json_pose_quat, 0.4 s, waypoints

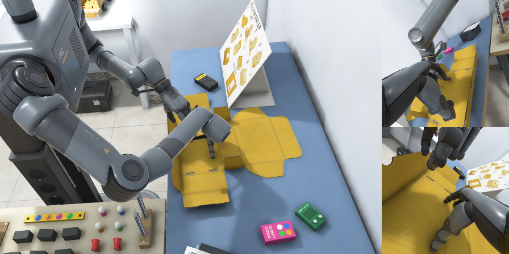R 503 -9 15, 0 4 -100, 3 100 4, 69, tips 17 -15 120, 28 99 125, 6 44 75, -13 40 67. L 397 18 100, 15 -16 -98, -66 72 -22, 38, tips 17 -9 114, 27 -83 116, 6 -44 75, -13 -40 67. Base. Camera 456 -792 932, -2 69 -72, 100 -5 -8
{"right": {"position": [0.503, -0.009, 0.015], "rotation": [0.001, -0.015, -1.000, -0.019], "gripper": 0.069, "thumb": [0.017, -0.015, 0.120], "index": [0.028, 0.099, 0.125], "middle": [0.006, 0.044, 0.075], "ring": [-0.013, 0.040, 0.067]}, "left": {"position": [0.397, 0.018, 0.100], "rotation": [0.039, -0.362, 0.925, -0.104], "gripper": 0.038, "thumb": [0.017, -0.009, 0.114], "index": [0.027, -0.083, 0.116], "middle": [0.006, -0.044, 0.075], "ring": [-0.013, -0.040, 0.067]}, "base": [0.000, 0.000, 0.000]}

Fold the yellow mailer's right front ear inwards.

{"right": {"position": [0.502, -0.016, 0.028], "rotation": [0.002, -0.020, -1.000, 0.000], "gripper": 0.065, "index": [0.027, 0.088, 0.127], "ring": [-0.013, 0.041, 0.067]}, "left": {"position": [0.397, 0.020, 0.099], "rotation": [0.036, -0.390, 0.915, -0.095], "gripper": 0.030, "thumb": [0.017, -0.016, 0.108], "index": [0.027, -0.076, 0.110], "ring": [-0.013, -0.040, 0.066]}}
